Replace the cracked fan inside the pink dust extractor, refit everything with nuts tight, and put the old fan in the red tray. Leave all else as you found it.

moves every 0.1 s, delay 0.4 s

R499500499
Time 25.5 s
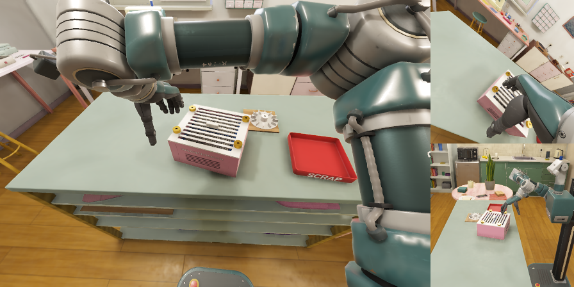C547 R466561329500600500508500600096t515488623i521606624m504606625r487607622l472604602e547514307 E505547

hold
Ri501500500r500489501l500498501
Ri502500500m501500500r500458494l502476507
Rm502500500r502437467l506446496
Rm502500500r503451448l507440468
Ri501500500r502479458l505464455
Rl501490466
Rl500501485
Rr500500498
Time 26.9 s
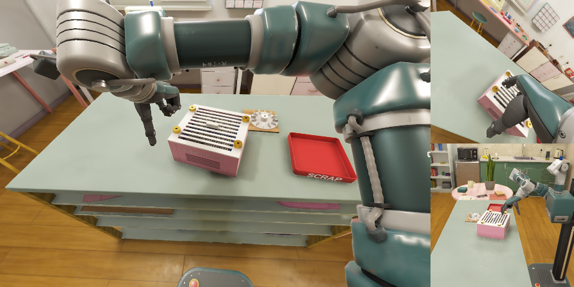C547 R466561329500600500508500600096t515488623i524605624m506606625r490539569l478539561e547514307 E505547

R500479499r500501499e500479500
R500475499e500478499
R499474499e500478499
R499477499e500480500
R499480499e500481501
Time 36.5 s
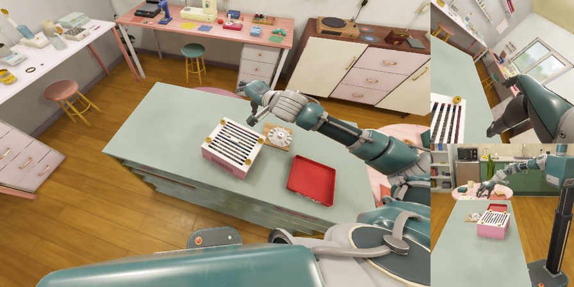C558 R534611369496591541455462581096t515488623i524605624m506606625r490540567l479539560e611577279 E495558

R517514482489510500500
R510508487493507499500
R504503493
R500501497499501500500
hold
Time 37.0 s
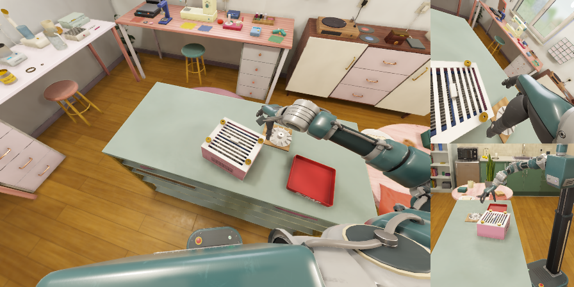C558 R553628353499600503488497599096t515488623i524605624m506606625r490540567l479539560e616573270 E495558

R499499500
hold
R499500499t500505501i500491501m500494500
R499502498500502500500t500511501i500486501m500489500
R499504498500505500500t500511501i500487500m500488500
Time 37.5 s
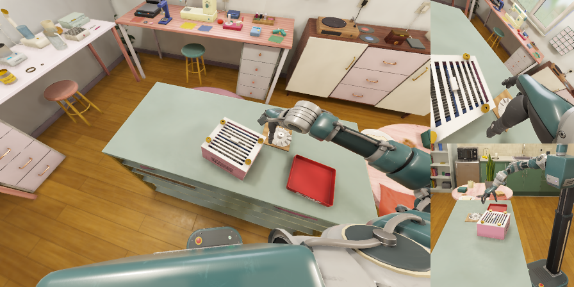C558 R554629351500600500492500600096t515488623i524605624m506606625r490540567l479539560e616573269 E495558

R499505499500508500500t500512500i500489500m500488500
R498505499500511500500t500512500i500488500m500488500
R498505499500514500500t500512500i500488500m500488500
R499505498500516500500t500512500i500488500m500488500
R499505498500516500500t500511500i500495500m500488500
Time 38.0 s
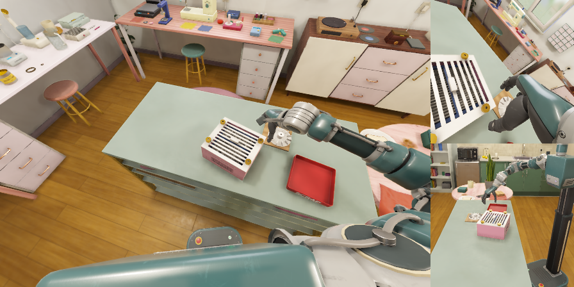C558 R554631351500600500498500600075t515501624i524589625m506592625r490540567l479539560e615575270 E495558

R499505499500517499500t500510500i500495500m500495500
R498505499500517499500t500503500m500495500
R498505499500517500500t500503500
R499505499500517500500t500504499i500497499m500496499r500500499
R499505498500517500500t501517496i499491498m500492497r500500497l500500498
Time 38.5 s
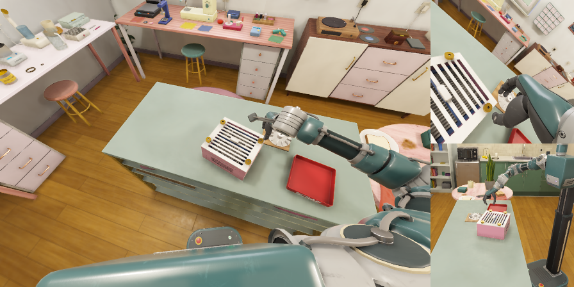C558 R554634351499600500524500597042t515518624i524575625m506575625r490540567l479539560e613580273 E495558

R499505498500516500500t500501500i500501500m501500500r500500499l500499500
R498505499500516500500t500495501i500503501m500503501r500500501l500500501
R498505499500517500500l500500501
R499505499499517500500
R499505499499517500500e488508509
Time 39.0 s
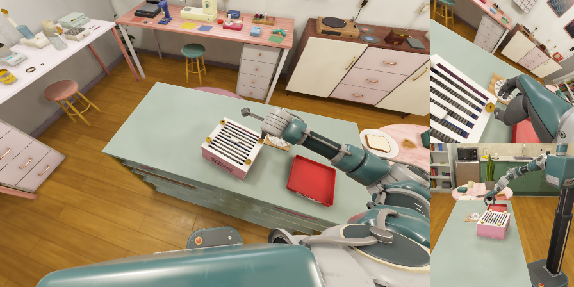C558 R554637351500600500555500583022t516530623i523567624m506568624r490540565l479539558e605589278 E495558

R499505499500516499500
R499505498500516499500
R498505498500515500500
R499505499500513500500
R499504499500509500500
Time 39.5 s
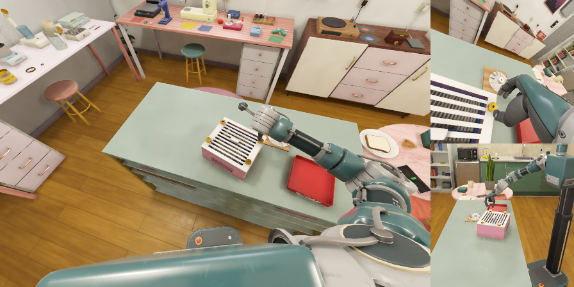C558 R554640351500600500578500562035t515522624i523571625m506572625r490540566l479539560e598595283 E495558

R499504499500506500500
R499502499500503500500
hold
hold
hold
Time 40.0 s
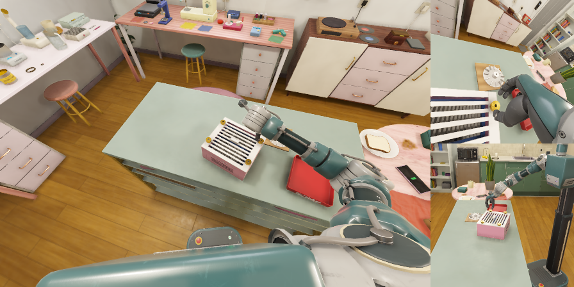C558 R553642351500600500589500546035t515522624i523571625m506572625r490540566l479539560e594599284 E495558

hold
R498499498
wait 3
R498504497
R498509496t500503500i500497500m500498500
R498510497t500505500i500495500m500496500
R499509499i500495500m500496500
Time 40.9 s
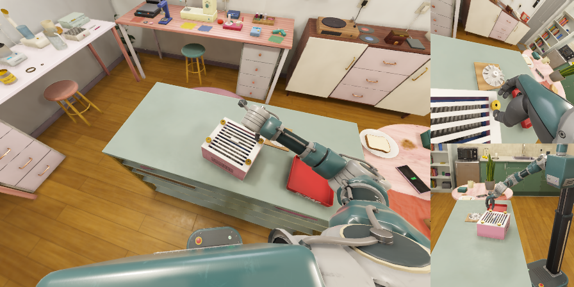C558 R553643350500600500590500544035t515522624i523571625m506572625r490540566l479539560e593600285 E495558

R499507500t500504500i500495500m500496500
R499504499t500504500i500495500m500496500
Ri500495500m500496500
Rt500499500i500500499m500495500
Ri500500499m500495500
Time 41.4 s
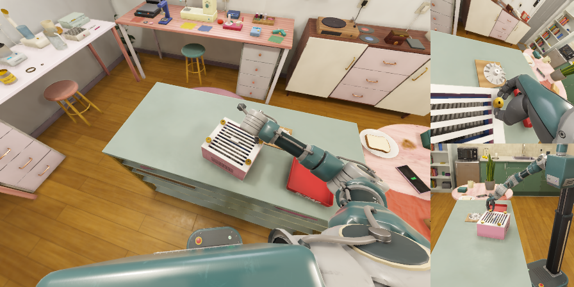C558 R553648350500600500590500544025t515527624i523565625m506567625r490540566l479539560e592602284 E495558

Rm500495500
Rt500505499i500497500m500499499r500500499
Rt500510498i499495499m500498498r500500497l500500498
R499499499500497500500l501500497
R499499500500478500500t501510497i499494498m500496498r500500497
R499499501501457499500t501512497i499493498m500495498r500500497l501501497e535473483
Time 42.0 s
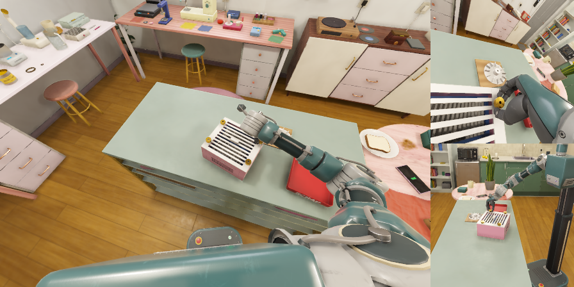C558 R553648350500600500590500544021t515527624i524564625m506561626r490540566l479539560e592602283 E495558

R499499500501447499500t502513497m500494498r500500497
R499499500501445500500t502514496i499493498r500500497l500500498
R498499500500445500500t502516496i499492498m500494498r500500497l500500498
R498499499501446500500t502518494i499491497m500493497l500500498
R497499499501452501500t502518494i499490497r500501498l500501498e518466490
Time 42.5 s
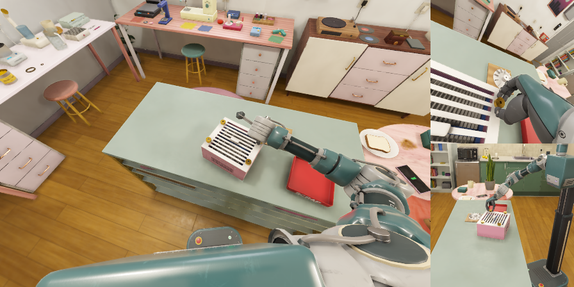C558 R553648350501600500556500583018t515529624i523563625m506561625r490540561l479540555e603593278 E495558

R497500499501459501500r500501498l500501498
R497499499500463500500
R497499498500466500500t502516495i499491497r500501499l500501499
R497499498501468500500t502518495i498490497
R498499498501469500500r499502499
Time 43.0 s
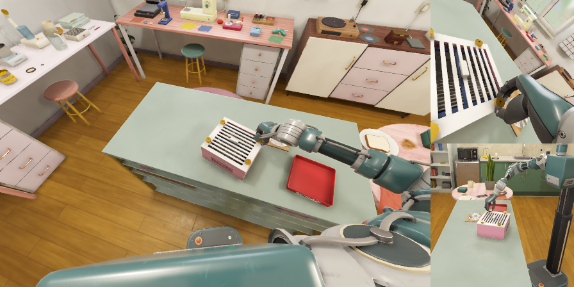C558 R553648350500600499476501597017t515530624i524563625m506561625r490540558l478540552e614578270 E495558

R497499498501475500500
R497499498500487500500t503515496i499491498m500494498
R497499498500495500500t503514496i499493498m500495498
Rt503516495i499492497m499494497
Rt502518494i499491497m499493497
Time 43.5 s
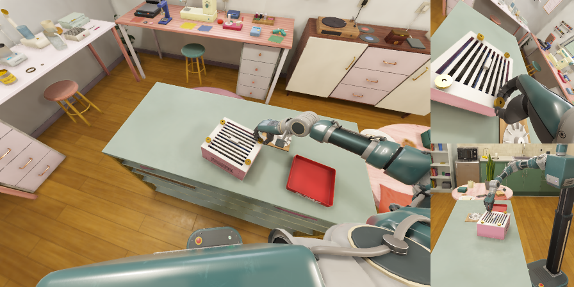C558 R552648350500600500425500567018t515530624i523563625m506561625r490542556l478542551e615572272 E495558

Rt503519494i499490497
hold
R498499498500492500500
R498500498500478499500
R497499498500468499500
R497499498500460500500t502515495i498491497m500495498
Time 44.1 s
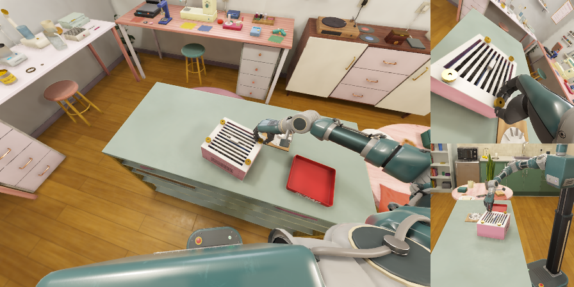C558 R552648350500600500420500561017t515529624i524563625m506561625r490542556l478542551e615572273 E495558

R497500497500452500500t502518495i498490497m500494498e479514530
R498499497500446499500t502519494
R498499497500444499500
R498499497499444499500
R499499496499445499500e466502537
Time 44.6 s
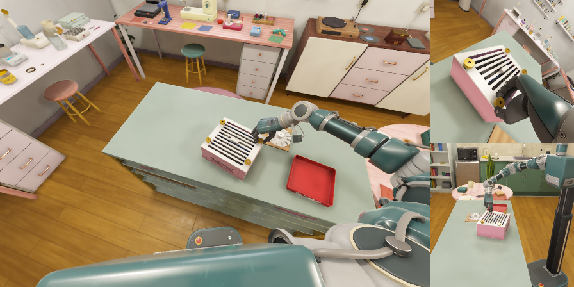C558 R552648350500600501400500504018t515529624i524563625m505561625r490542556l478542551e609577282 E495558

R499499496500445499500e467498535
R499499497500444498500e469496529
R500499497500456498500t501510498i499495499m500498499
R500499497500477499500t499500500i500499500m500501500
R500499497500493499500t499499500i500501500
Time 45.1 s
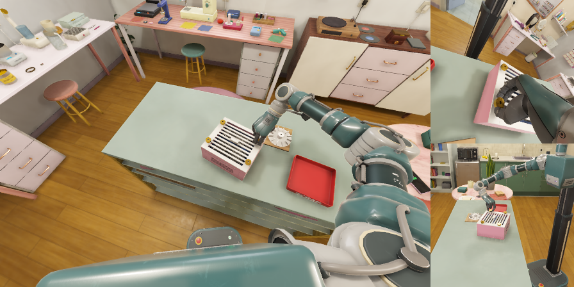C558 R552647349499600500444500417017t515529624i524562625m505560625r490542556l478542551e593580300 E495558

R500500498t499499499i500502499m500502500
Rt499500499i500503500m500503500
Rt500499499i500503500m500503500
Rt500497500i500505500m500507500r500500503l501498502
Rt500497500i500504500r500499504l501497503
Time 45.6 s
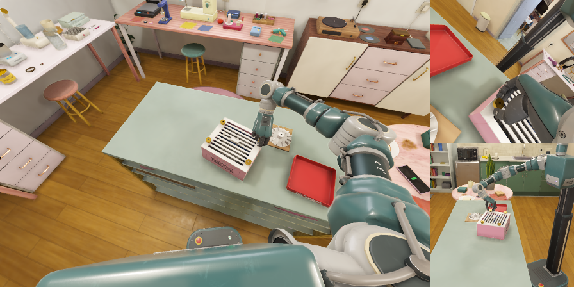C558 R552647349499600500481500402022t516525625i524563625m505561625r490542556l478542551e587579305 E495558

R500499499500512500500t500499500m501505500r501497504l500498505
R499499499500534500500r500499505
R500499499500549500500r500499504l500500503
R500498499500554500500r500500504e530500472
R499498499500555501500l501500502
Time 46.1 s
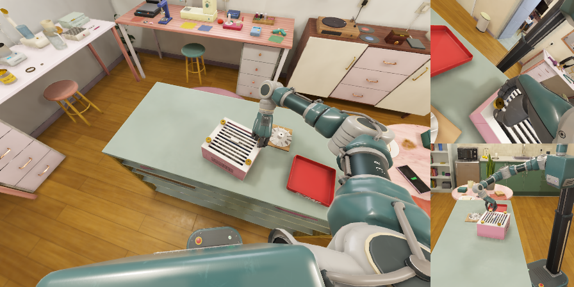C558 R552647349500600500480500402031t515523624i524569625m506568625r490541559l479539554e587579305 E495558

R498498500500556501500r500500502
R498499500500556501500l501500502
R498499500501555501500e529486463
R499498499501551501500l500500501
R499498499501545501500
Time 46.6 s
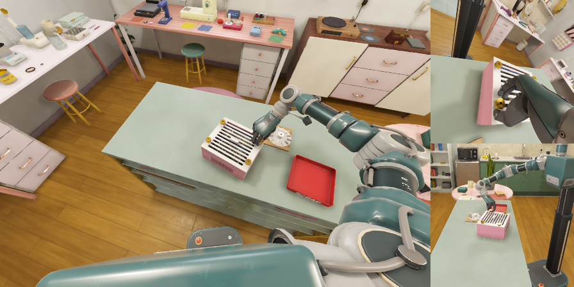C558 R552647350501600499406500465032t515523624i524569625m506570625r490540565l479539558e603579289 E495558

R499500499500540500500
R499499500500537500500
R498499499501534501500
R498499498501532501500e504505487
R498499498500533501500e500517487
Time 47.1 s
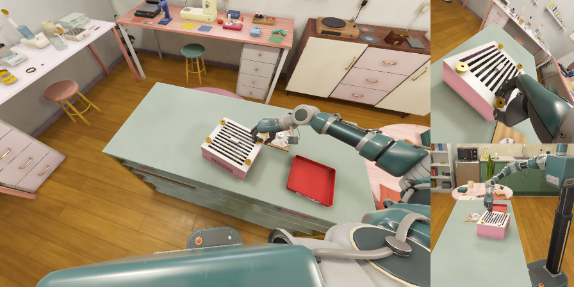C558 R552648350501600499414501551032t515523624i524569625m506570625r490540566l479539560e614573275 E495558

R499500499499537500500e496526488
R500499500500540500500e492531491
R501499500500544500500
R501499500500550500500
R500500500500554500500
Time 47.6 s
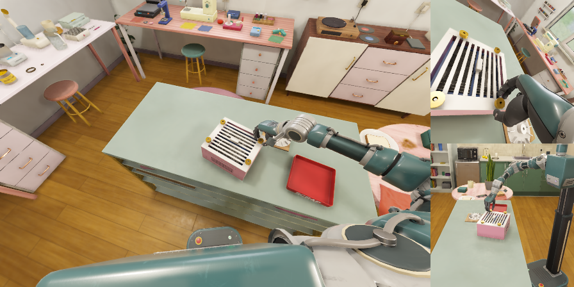C558 R552648350500600499461501592032t515523624i524569625m506570625r490540566l479539560e615577269 E495558

R499500500500556500500
R500501499499556499500t500504500i500496500m500496500
R499501498499556499500e453535526
R498500498499544499500i500496500m500496500
R498500499499522499500t500498500i500496500m500496500
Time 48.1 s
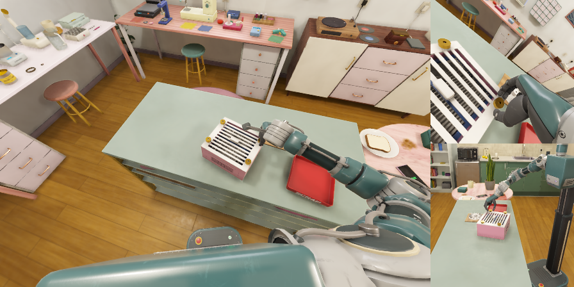C558 R553647350499600500539500592032t515523624i524569625m506570625r490540566l479539560e607593270 E495558

Ri500496500m500496500
Ri500495500m500496500
R499499498500500500500i500495500m500496500
Ri500499500m500496500
Ri500501499m500496500
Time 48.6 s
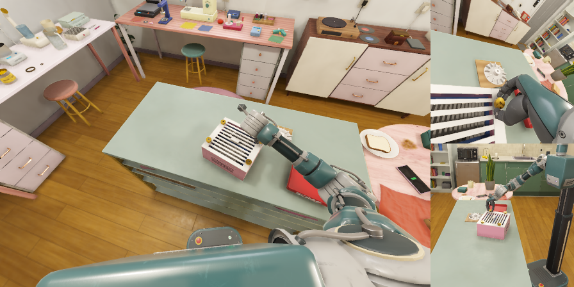C558 R553648350500600500590500544024t515525624i524564625m506564625r490540566l479539560e589608279 E495558

Rt500501500i500498499m499500500
Rt500505499i499495499m500499499r500500499l500500499
Rt501510499i499493499m500496498r500500497l501500497
Rt501511498i499493498m500495498
R498500499500496500500i499493498r500500497l501501497
R498500500500478500500t501508498r500500497l501500497
R498500500500458500500t501509498i498492498m500495498r500500497l500500498
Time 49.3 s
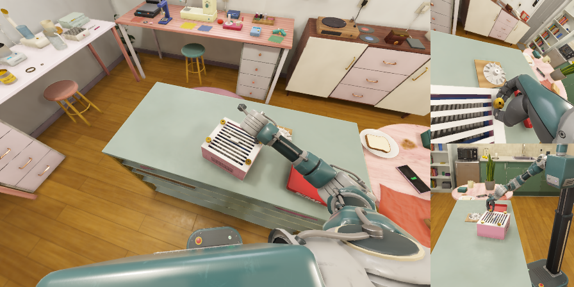C558 R553648350500600500590500544020t515525624i524561625m506560625r490540565l479539559e588608280 E495558

R497500499501447499500r500500497l500500498e545465478
R497500499501445499500t501506499i499494498m500496499r500500497l500500498
R497500499500445500500t501507499i499493498l500501498
R497500498500446500500t501509498r500501498
R497500497500449500500t501510498i499492498m500495498l500501499e523460492
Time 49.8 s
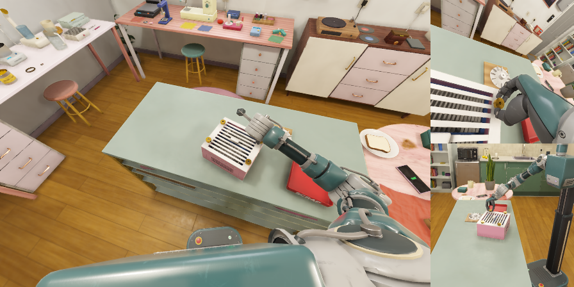C558 R553648351500600500565500576018t515527624i524561626m506559625r490540560l479539555e600600274 E495558

R496501497500453501500l500501499e517459502
R497501497500459501500t502509498m499494497r499501499e510464509
R498500497500465501500l500501499e505472511
R498500497500468500500e501481512
R499500497500469500500t503510498i498492497r500502499
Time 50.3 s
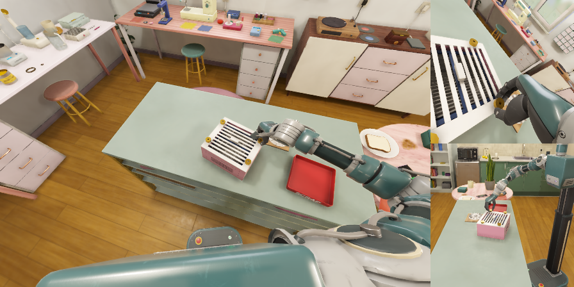C558 R552648351501600500474501596018t514527624i524561626m507560626r491540557l479540552e614579269 E495558

R499500497500467500500
R499501497500466500500
R498500498500464500500
R499500497500457499500
R499500497500450499500
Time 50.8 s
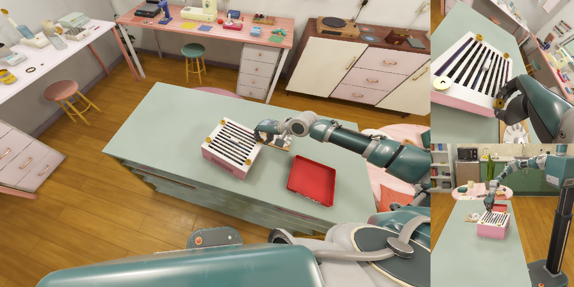C558 R552648350500600500422500562018t515527624i524560626m505559625r490542556l478542551e615571274 E495558

R499500497500446499500e472512537
R499500497500445499500
R500500498500445499500m501496499
R500500498500445499500
R501500498500445499500e468498532
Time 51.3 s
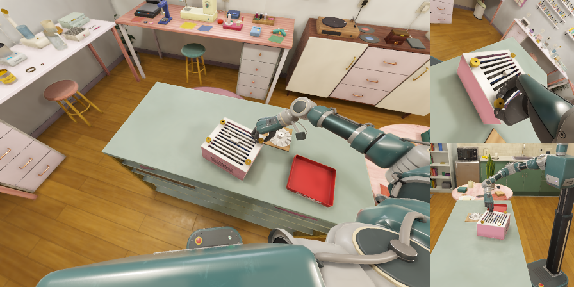C558 R552648350500600500401500489018t515527624i524560626m505559625r490543556l478542551e605577287 E495558

R501500498500448499500t501508498i499493498m500497499
R501499499500465499500t500503499i500497499m500499499
R500500499500486499500t499500500i500501500m500501500
R500500499500497499500t500499500m500501500
R500500499500501500500t500498500i499502500m500502500
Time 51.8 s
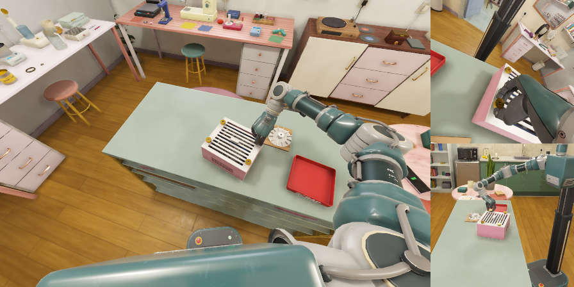C558 R552647349499600500448500414018t516526624i524560626m506558625r490543556l478542551e592579301 E495558

R499499499500519500500t500498500i500502500m500502500
R499499499500541500500t500495500i500506500m500506500r500500501l500500501
R499499499500553500500t500497500i500507500m500509500r500498504l500499504e527501475
R499498499500555500500t499500500r500499503l500499503
R498498500500555501500t500503500r500498506l501498505
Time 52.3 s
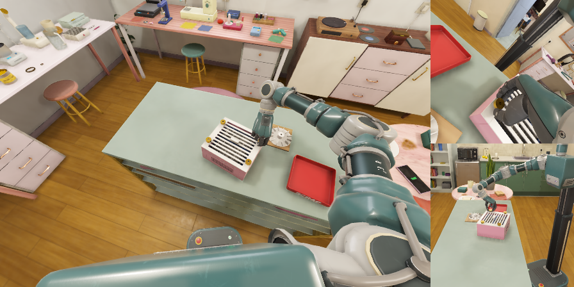C558 R552647349500600500474500403023t516524624i524563626m506561625r490543556l478542551e589578304 E495558

R498499500501555501500l500500503e532494464
R498499500501555501500r500500504l500500503
R498499499501554501500r500500502
R499498499501549501500r500500502
R499498499501542501500l501500501
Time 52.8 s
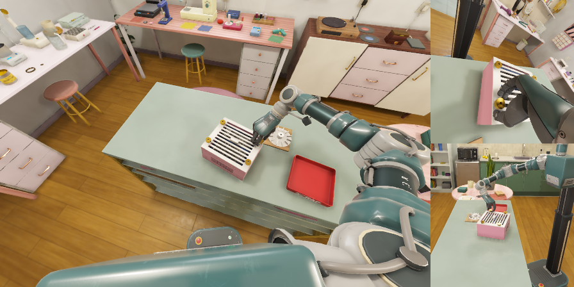C558 R552648350501600499410500456033t515522624i524570626m506570625r490541560l478540555e601579292 E495558

R498499500500537501500r500500501
R498500499500534501500r500500501
R498499499500532501500l500499501
R498499498500531501500e503505490
R499499499500533500500e500516488
